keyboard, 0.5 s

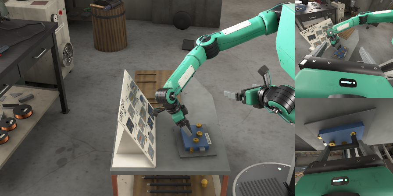R 171 1062 1339, 50 87 4, -8 0 100, 93. L 326 703 1092, -40 37 84, 91 4 41, 110. Base. Camera 1152, -1 56 83, 100 1 0

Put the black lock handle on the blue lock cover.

R> f11 x13
